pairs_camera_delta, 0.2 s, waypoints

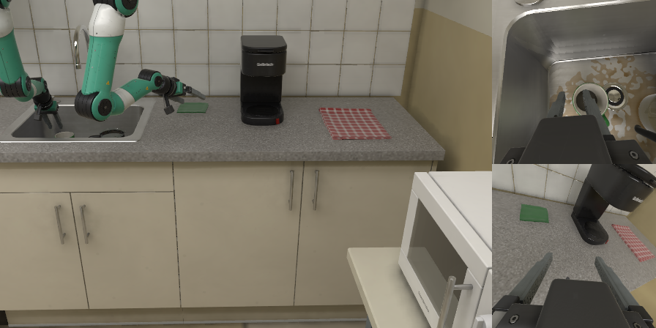R -197 -237 1794, 45 14 88, 89 -10 -44, 80. L -801 -161 2071, -3 56 83, 100 -1 4, 32. Base. Camera 1644, 1 -90 -44

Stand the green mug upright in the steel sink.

R: position x=+0 y=+0 z=+0 | L: position x=+6 y=-31 z=-5 rotation rx=+10.1 ry=-0.6 rz=+0.3 | base forward=+0 left=+0 turn_left=+0.0
